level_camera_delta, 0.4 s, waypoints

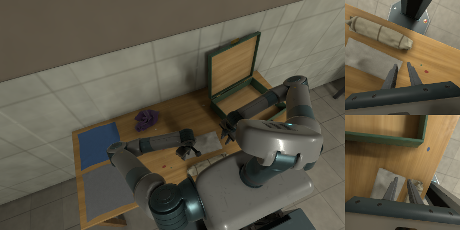R 293 1080 494, 0 100 0, 49 0 -87, 33. L 38 1070 390, 0 100 0, -64 0 -77, 33. Base. Camera 1168, -3 84 54, 100 4 0

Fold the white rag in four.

R475497567500441500500 L547502517500527499500
